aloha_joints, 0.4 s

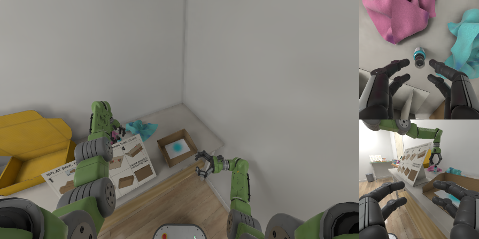R joints 22 -4 21 64 142 -142 46, 435 -87 114, 4 100 0, 100 -4 0, 53, tips 18 -34 134, 18 34 134, -18 34 134, -18 -34 134. L joints 24 43 32 18 143 114 -97, 626 438 111, 0 0 -100, 82 -58 0, 39, tips 19 28 147, 18 -27 146, -18 -27 146, -18 27 146. Torso joints 789. Base. Camera 117 2 779, 72 1 -70, 1 -100 0
[0.418, 0.753, 0.560, 0.311, 2.492, 1.986, -1.685, 0.31, 0.019, 0.028, 0.147, 0.018, -0.027, 0.146, -0.018, -0.027, 0.146, -0.018, 0.027, 0.146, 0.391, -0.065, 0.369, 1.117, 2.476, -2.470, 0.795, 0.42, 0.018, -0.034, 0.134, 0.018, 0.034, 0.134, -0.018, 0.034, 0.134, -0.018, -0.034, 0.134, 0.789, 0.000, 0.000, 0.000]

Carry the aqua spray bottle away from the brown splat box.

[0.364, 0.654, 0.797, 0.301, 2.382, 2.180, -1.741, 0.31, 0.019, 0.028, 0.147, 0.018, -0.028, 0.146, -0.018, -0.027, 0.146, -0.018, 0.027, 0.146, 0.391, -0.065, 0.368, 1.117, 2.477, -2.471, 0.795, 0.42, 0.018, -0.034, 0.134, 0.018, 0.035, 0.133, -0.018, 0.034, 0.133, -0.018, -0.035, 0.134, 0.789, 0.000, 0.000, 0.000]
